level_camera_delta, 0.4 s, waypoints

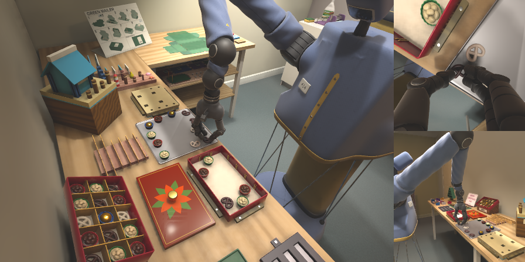R 76 642 726, 0 100 0, -90 0 44, 17, tips 0 -20 176, 15 19 178, -15 18 178. Base. Camera 674, 3 65 76, 100 -5 0

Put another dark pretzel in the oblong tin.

R500488500500501500485t500504498i500498500m500498500 B499500500
